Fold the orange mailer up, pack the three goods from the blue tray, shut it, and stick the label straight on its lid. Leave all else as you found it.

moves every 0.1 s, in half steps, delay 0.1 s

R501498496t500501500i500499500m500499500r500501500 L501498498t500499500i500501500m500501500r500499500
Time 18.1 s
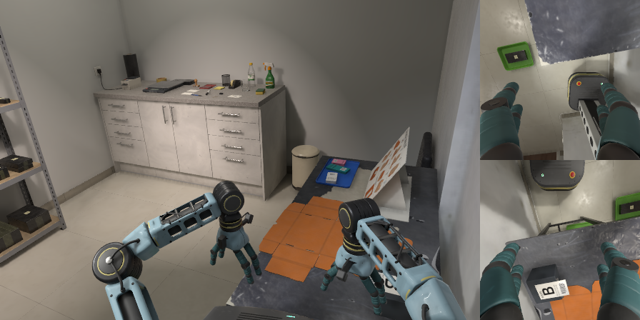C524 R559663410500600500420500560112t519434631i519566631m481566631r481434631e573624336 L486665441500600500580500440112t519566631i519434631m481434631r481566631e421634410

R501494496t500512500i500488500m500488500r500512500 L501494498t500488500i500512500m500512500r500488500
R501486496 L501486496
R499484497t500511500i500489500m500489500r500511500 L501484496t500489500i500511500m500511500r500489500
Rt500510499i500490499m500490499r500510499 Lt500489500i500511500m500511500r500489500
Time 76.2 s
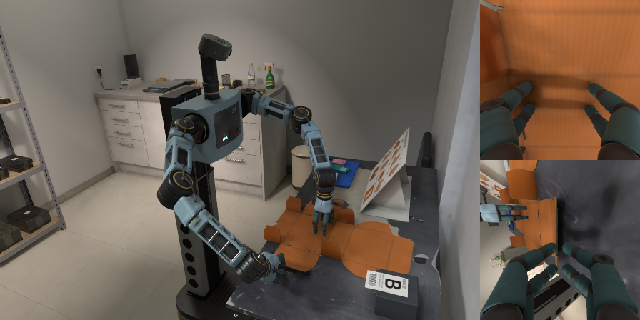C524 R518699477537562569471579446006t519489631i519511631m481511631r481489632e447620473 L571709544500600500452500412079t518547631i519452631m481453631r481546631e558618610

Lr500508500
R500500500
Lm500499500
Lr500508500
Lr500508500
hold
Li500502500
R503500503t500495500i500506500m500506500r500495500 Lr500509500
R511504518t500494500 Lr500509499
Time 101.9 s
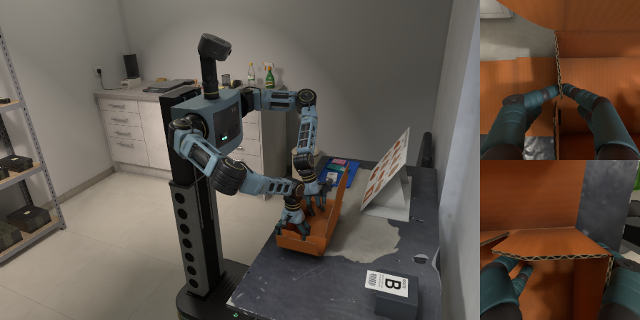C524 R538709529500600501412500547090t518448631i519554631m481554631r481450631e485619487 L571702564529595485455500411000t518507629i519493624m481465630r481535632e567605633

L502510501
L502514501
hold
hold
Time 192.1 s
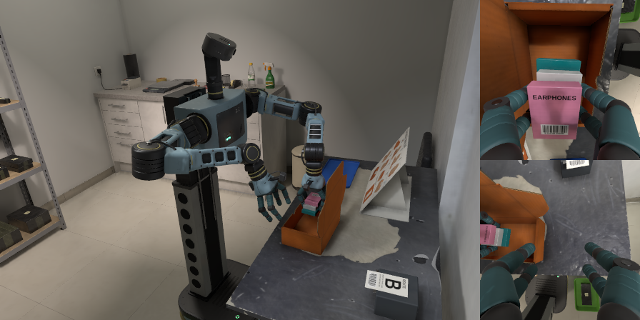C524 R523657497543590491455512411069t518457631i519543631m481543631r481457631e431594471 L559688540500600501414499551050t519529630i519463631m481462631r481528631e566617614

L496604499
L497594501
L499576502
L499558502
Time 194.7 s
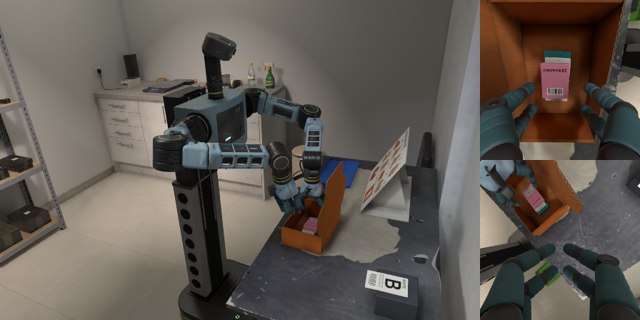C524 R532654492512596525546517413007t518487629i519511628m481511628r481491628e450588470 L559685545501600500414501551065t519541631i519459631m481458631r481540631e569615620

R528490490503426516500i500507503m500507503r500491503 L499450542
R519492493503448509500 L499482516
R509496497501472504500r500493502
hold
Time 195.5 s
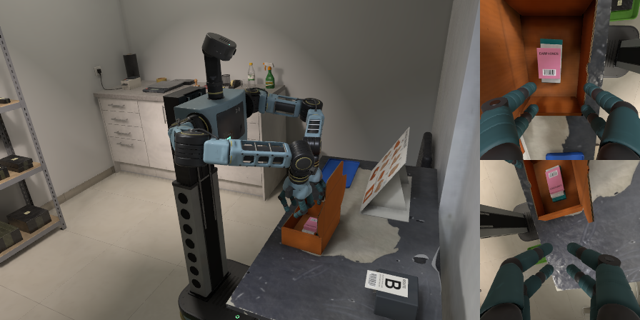C524 R536652490497596528571522433019t518482631i519518631m481518631r481482631e461588472 L559679550500600500414500551065t519541631i519459631m481459631r481541631e571612624

R503500503500498500500 L505494506499500502500t500494500i500506500m500506500r500494500
R520500508500492500500 L529464528499500510500t500488500i500512500m500512500r500488500
R541500515500486500500 L560430556496502520500t500488500i500512500m500512500r500488500
R558500522499480502500 L582404578495502528500t500488500i500512500m500512500r500488500
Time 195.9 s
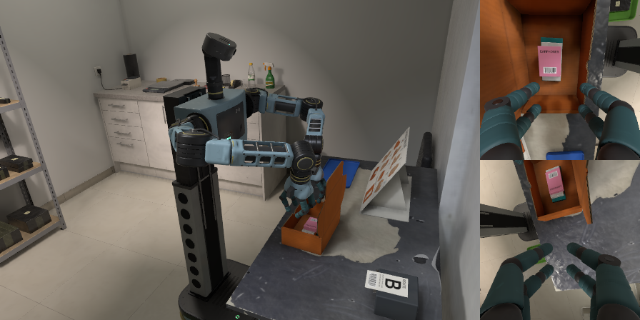C524 R538653490496596528573522436019t518482631i519518631m481518631r481482631e465588473 L562674553496600500414497551047t519531631i519468631m481468631r481532631e572611629

R568500525499478502500 L595396586496502534500t500488500i500512500m500512500r500488500
R569500526500476500500 L604398577496502534500t500495501i500506500m500506500r500494500
R566500523500478500500 L614406557498502533500t500491498i500515496m500515496r500485496
R566500523500478500500 L624432514499502525500t500496500i500505500m500505500r500495500
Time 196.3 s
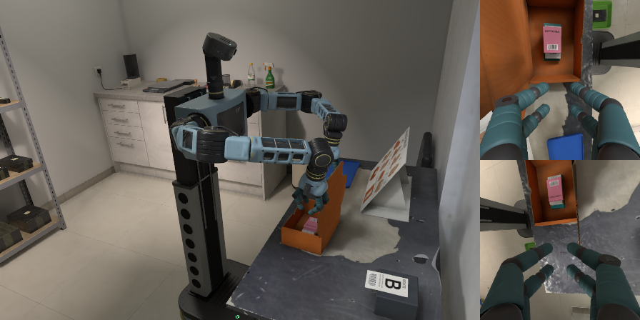C524 R550653494491596528581524446019t518482631i519518631m481518631r481482631e478589479 L579658565477597497417482552026t519521631i519479631m481479631r481521631e573606641

R563500520500478500500 L625460474502502515500t500490497i500515495m500515495r500485495
R543500516 L591484464t500481491i500527486m500527486r500473486
R523500507 L548494473t500502501i500497501m500498501r500503501
L513498492501500498500
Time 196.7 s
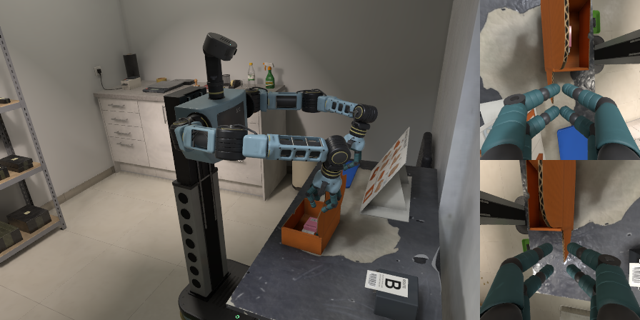C524 R558653496487595527585524454019t518482631i519518631m481518631r481482631e488591485 L596653561470595498419476553002t519511628i519493627m481491627r481508627e572604629

Lr500512505
Li500493503
hold
hold
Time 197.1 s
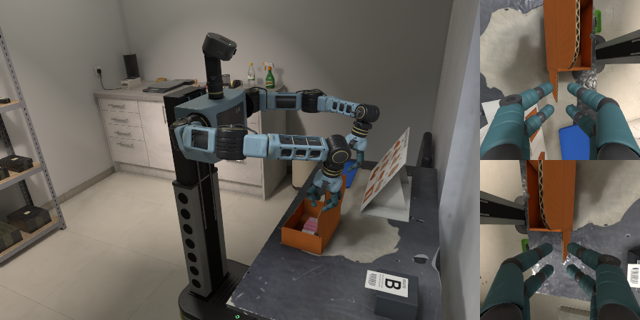C524 R558653497488596527585524454019t518482631i519518631m481518631r481482631e488591485 L596653561471596498418476553019t519518631i519482631m481483631r481517631e572603628

L498500499
R497500501 L496500499
R497500501
hold
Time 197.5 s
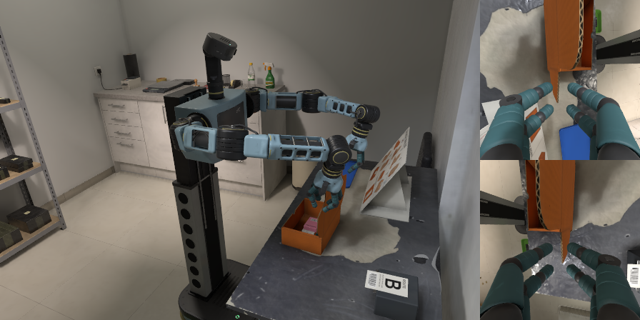C524 R558653497488596527585524454019t518482631i519518631m481518631r481482631e488591485 L596653561471596498418476553020t519518631i519482631m481483631r481518631e572603628

hold
hold
R495524503 L496524501
R492548504500498500500e508520502 L492548504500498500500
R491570503e508526502 L490570505
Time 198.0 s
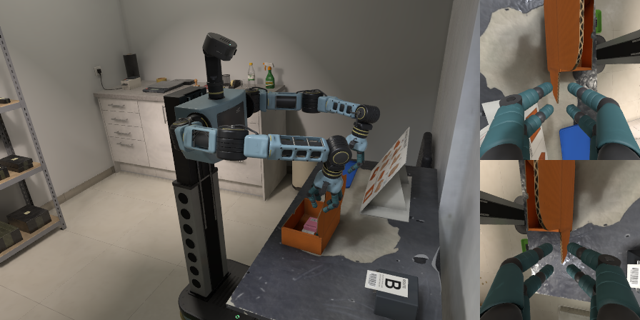C524 R558655497488596527585524454019t518482631i519518631m481518631r481482631e488593485 L596655561471596498418476553020t519518631i519482631m481483631r481518631e572605628

R492572504 L491572503
R492552504 L492554504500498500500
R495528503
R496508501
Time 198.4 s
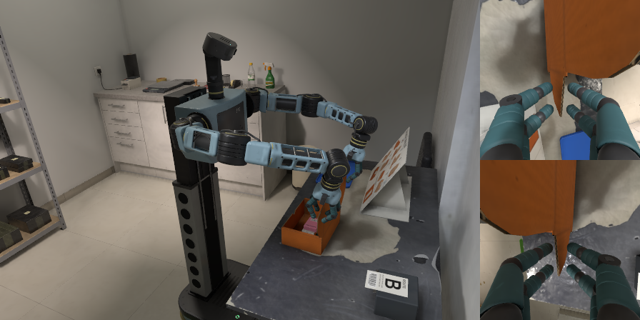C524 R557666497487596527586524455019t518482631i519518631m481518631r481482631e489596485 L595666561470596498418476552020t519518631i519482631m481483631r481518631e572609629

hold
hold
hold
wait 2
R497496503
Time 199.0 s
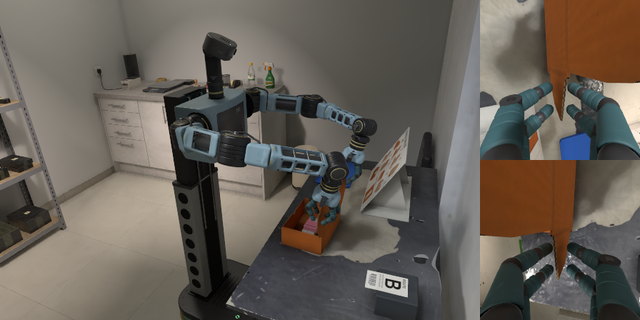C524 R557666497488596527586524454019t518482631i519518631m481518631r481482631e489596485 L595666561471596498418476552020t519518631i519482631m481483631r481518631e572609629

L497496503
hold
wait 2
Rt500504500i500495500m500495500r500504500 Lt500495500i500506500m500504500r500495500
hold
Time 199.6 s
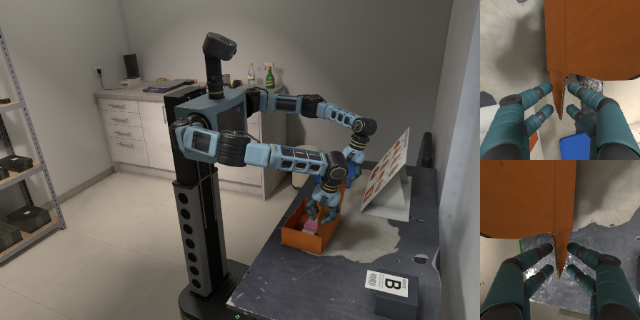C524 R557666497488596527586524454019t518482631i519518631m481518631r481482631e489596485 L594666561471596498418476552020t519518631i519482631m481483631r481518631e572609629

Rt500504500m500495500r500505500 Lt500495500i500506500m500504500
Rt500504500i500495500m500495500r500505500 Lt500495500i500506500m500504500r500495500
Rt500504500i500495500m500495500r500504500 Lt500495500i500506500m500504500r500495500
Rt500504500i500495500m500495500r500505500 Lt500495500i500506500m500504500r500495500
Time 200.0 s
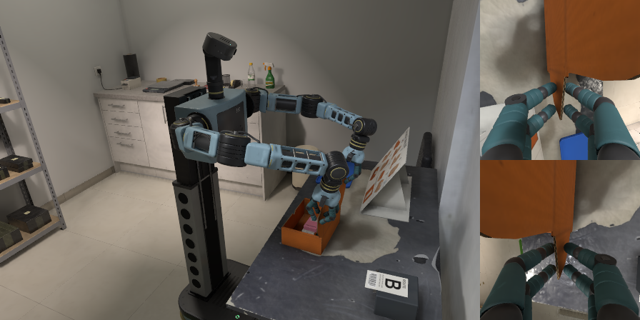C524 R557666497488596527586524454006t518488631i519511631m481511631r481488631e489596485 L594666561471596498418476552004t519510631i519490631m481488631r481511631e572609629

Rt500504500i500495500m500495500r500505500 Lt500495500i500506499m500504500r500495500
Rt500504500i500495500m500495500 Lt500499500i500501499m500504500r500495500
Rt500505498i500492497m500492497r500508497 Lm500504500r500500499
Rt500516491i500475484m500474484r500525484 Lt500492497i500512495m500508497r500491496
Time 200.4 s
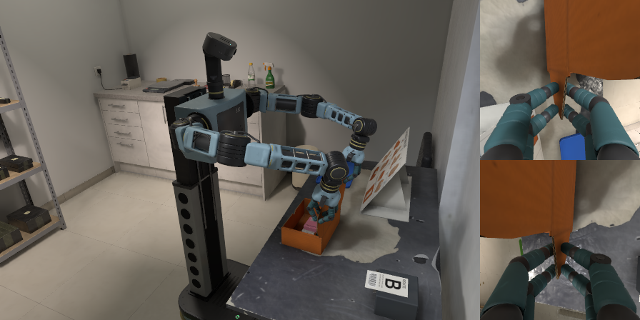C524 R557666497488596527586524454001t518491631i519508632m481508632r481491632e489596485 L594666561471596498418476551001t519509632i519491632m481491631r481508632e572609629

Rt500526482i500462468m500461468r500539469 Lt500480489i500530482m500526484r500473483
Rt500529479i500459463m500459462r500541463 Lt500471480i500542467m500538469r500460468
Rm500460463 Lt500469477i500543461m500541464r500458463
Rt501527481i500461465m500460464 Li500543461m500540465
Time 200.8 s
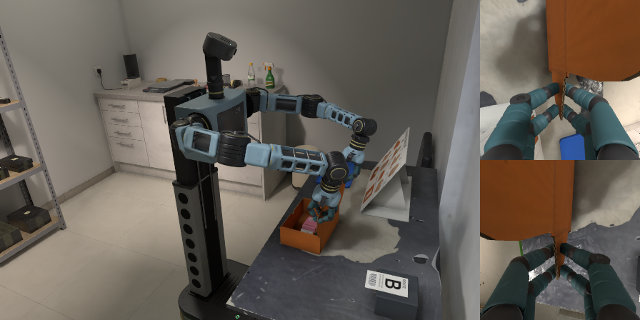C524 R557666497488596527586524454000t518493630i519505630m481505630r481493630e489596485 L595666561471596498418476552000t519506630i519494631m481494630r481506630e572609629

Lt500470478
hold
R496498501500504500500 L496498501500496500500
R490498505501520504500 L491498503504480501500
R484498510500540508500 L483498507508460502500
R481498513499556510500 L479498508511446505500
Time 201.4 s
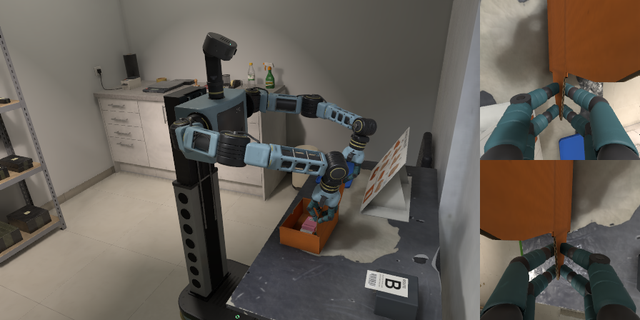C524 R557666497488595527583525450000t519493630i519505630m481505630r481493630e488595484 L594666561471596497415476547000t519506630i519494631m481494630r481506630e572609631

R483498515498562512500 L476498509511438505500
R482498517500564513500 L477500507510436507500
R484498518502564513500 L475500505510436507500
R486498519504566514500e482488490 L476500503510436509500
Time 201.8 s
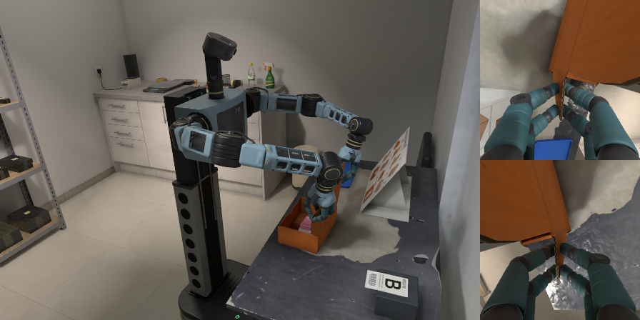C524 R554666500492595530559529425000t519493630i519505630m481505630r481493630e483594481 L591666563470595492405471514000t518506630i519494631m481493630r481506630e573610636

R487500521505566512500 L477500501509436511500e501498523
R489502522505566512500 L477502499507434511500
R491502522507566511500 L478502497507434513500
R493504521507564511500 L477504495507434513500
